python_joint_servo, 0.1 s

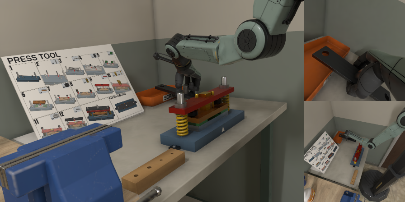R joints -32 21 73 -34 -72 79, 663 245 23, 14 14 -98, 78 -63 2, 46, tips 19 23 148, 30 88 150, 8 89 149, -13 48 77. Torso joints 752. Base. Camera -504 383 306, 97 0 -24, -2 -100 -8
arm.servo_j([-0.555, 0.363, 1.269, -0.588, -1.263, 1.374])
arm.gripper.move(0.046)
arm.move_thumb(0.019, 0.023, 0.148)
arm.move_index(0.030, 0.088, 0.150)
arm.move_middle(0.008, 0.089, 0.149)
arm.move_ring(-0.013, 0.048, 0.077)
torso.move(0.752)
base.move(0.000, 0.000, 0.000)

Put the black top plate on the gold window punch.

arm.servo_j([-0.562, 0.355, 1.285, -0.610, -1.281, 1.385])
arm.gripper.move(0.042)
arm.move_thumb(0.019, 0.025, 0.149)
arm.move_index(0.030, 0.087, 0.150)
arm.move_middle(0.008, 0.087, 0.149)
arm.move_ring(-0.013, 0.049, 0.080)
